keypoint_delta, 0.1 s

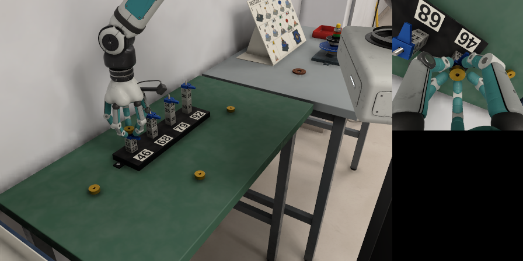R -193 504 831, 0 100 0, -84 0 -55, 34, tips 0 -25 146, 24 -8 147, 15 20 147, -15 20 146, -24 -8 146. Base. Camera 599, -1 53 85, 100 2 0

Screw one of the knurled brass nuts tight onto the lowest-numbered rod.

R500500500483500518518501485t500499500i500499500m500500500r500500500l500500500 B500500500
